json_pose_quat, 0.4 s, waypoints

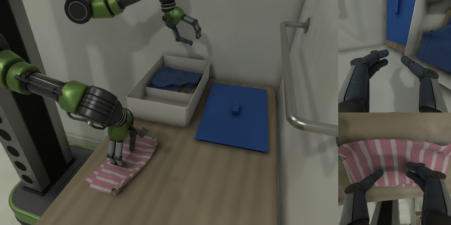R 473 -160 24, 3 0 -100, -4 -100 0, 49, tips 0 -34 145, 12 33 147, -12 33 147. L 533 358 221, 74 2 -67, -67 -2 -74, 27, tips 0 22 145, 12 -21 146, -12 -22 146. Base. Camera 785 -626 574, -28 76 -58, 94 34 -1
{"right": {"position": [0.473, -0.160, 0.024], "rotation": [0.000, 1.000, -0.022, 0.016], "gripper": 0.049, "thumb": [0.000, -0.034, 0.145], "index": [0.012, 0.033, 0.147], "middle": [-0.012, 0.033, 0.147]}, "left": {"position": [0.533, 0.358, 0.221], "rotation": [0.290, -0.656, 0.637, -0.284], "gripper": 0.027, "thumb": [0.000, 0.022, 0.145], "index": [0.012, -0.021, 0.146], "middle": [-0.012, -0.022, 0.146]}, "base": [0.000, 0.000, 0.000]}

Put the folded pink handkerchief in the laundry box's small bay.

{"right": {"position": [0.474, -0.160, 0.019], "rotation": [0.000, 1.000, -0.023, 0.017], "index": [0.012, 0.033, 0.146]}, "left": {"position": [0.533, 0.358, 0.220], "gripper": 0.026, "index": [0.012, -0.021, 0.147], "middle": [-0.012, -0.021, 0.146]}}
